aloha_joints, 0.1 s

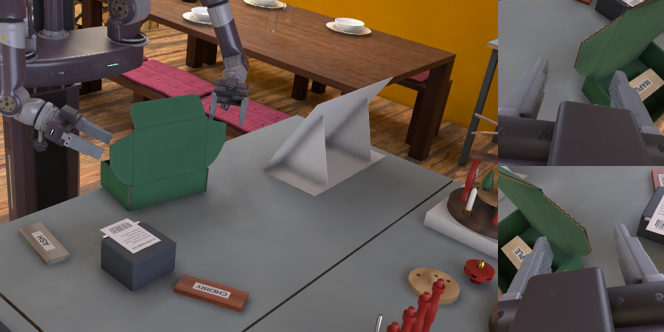R joints 27 36 33 103 -71 -66 9, 509 -201 191, 70 61 -37, 66 -75 -1, 72. L joints 24 22 63 69 -84 -63 28, 533 182 190, 61 -70 -38, -75 -66 1, 72. Torso joints 778. Base. Camera 1636 -946 845, -59 67 -45, 70 70 12
[0.417, 0.387, 1.107, 1.207, -1.475, -1.095, 0.487, 0.77, 0.471, 0.623, 0.569, 1.805, -1.247, -1.146, 0.152, 0.77, 0.778, 0.000, 0.000, 0.000]

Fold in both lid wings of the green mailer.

[0.330, 0.482, 1.067, 1.129, -1.456, -1.077, 0.512, 0.77, 0.407, 0.634, 0.608, 1.809, -1.097, -1.153, 0.092, 0.77, 0.777, 0.000, 0.000, 0.000]
